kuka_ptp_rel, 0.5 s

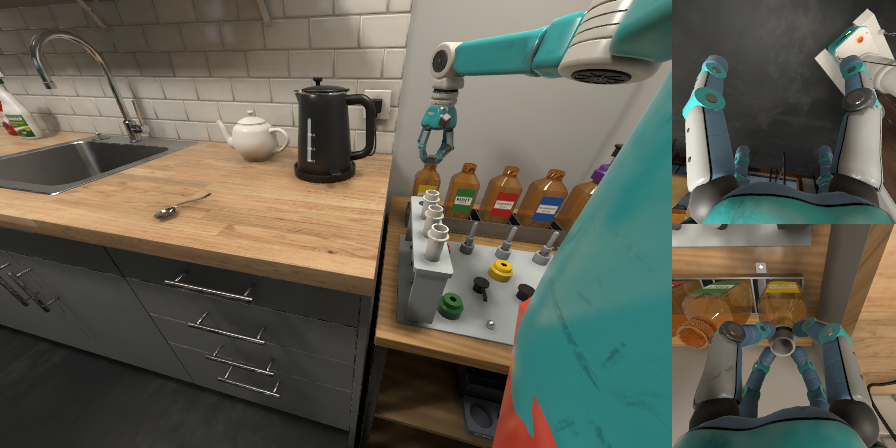R joints 25 73 -17 53 74 -87 -7, 386 -711 210, 0 -1 -100, 96 -28 0, 27, tips 0 -21 123, 21 0 124, 0 19 123, -21 0 124. L joints 66 59 -59 89 -95 92 -48, 507 315 290, 0 0 -100, 0 -100 0, 126, tips 0 73 123, 73 0 123, 0 -73 123, -73 0 123. Torso joints 556. Base. Head -47 33. Camera 137 -65 411, 57 -61 -54, -73 -68 0

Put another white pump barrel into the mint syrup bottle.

R: PTP_REL {A1 0.10, A2 0.43, A3 0.18, A4 0.51, A5 0.18, A6 -0.57, A7 0.29}
R: GRIP(34.7)
R: SET_index({index_x 1.1, index_y 0.0, index_z -0.5})
R: SET_middle({middle_x 0.0, middle_y 1.7, middle_z -0.1})
R: SET_ring({ring_x 0.7, ring_y 0.0, ring_z -0.5})
